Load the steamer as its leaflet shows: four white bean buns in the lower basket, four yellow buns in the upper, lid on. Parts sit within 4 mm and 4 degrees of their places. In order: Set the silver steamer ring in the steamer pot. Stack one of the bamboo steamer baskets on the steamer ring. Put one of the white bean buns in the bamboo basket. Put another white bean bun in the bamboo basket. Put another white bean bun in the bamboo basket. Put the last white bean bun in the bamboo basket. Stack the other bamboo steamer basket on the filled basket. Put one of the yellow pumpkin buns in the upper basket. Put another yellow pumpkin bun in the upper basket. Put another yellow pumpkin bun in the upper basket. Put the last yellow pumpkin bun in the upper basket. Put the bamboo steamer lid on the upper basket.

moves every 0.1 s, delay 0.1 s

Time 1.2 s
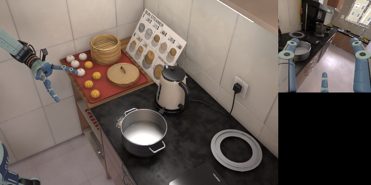C544 R414706469575520437434521428142t500418647i571541647m429541647e350624458

hold
B501499501
B504496502
B508492504
B512489506
B517485508
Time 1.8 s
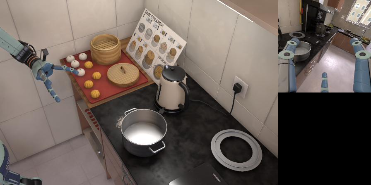C544 R416706469576520438435521427142t500418647i571541647m429541647e351624457

B521482510
B523479512
B526476514
B530472515
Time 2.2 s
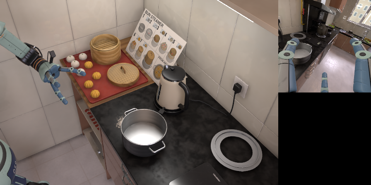C544 R425706466578520440437521425142t500418647i571541647m429541647e360624452

B533470516
B535469517
B538467519
B539465520
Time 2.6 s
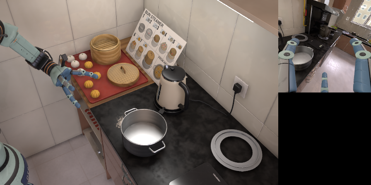C544 R439706461581520444441521422142t500418647i571541647m429541647e376624444

B541463521
B542463521
B542463520
B542462521
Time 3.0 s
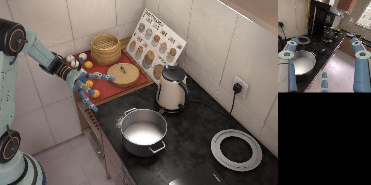C544 R458706456584520449446521419142t500418647i571541647m429541647e396624435

B542463521
B541463521
B540465520
B538466519
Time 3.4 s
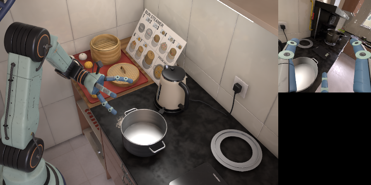C544 R478706452587520455451521415142t500418647i571541647m429541647e417624428

B535468518
B534470517
B532471516
B528474514
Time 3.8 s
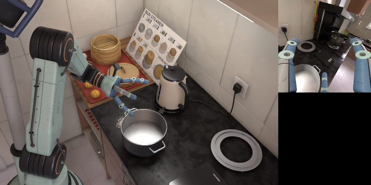C544 R495706450589520460456521413142t500418647i571541647m429541647e435624422

B525477512
B521481511
B518484509
B514487507
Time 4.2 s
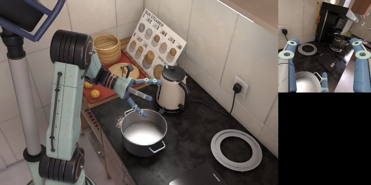C544 R507706449591520463459521411142t500418647i571541647m429541647e449624419

B510491505
B506494504
hold
hold
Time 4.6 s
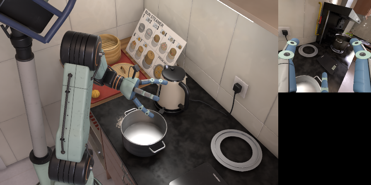C544 R512706449591520465461521410142t500418647i571541647m429541647e454624418

hold
hold
hold
hold
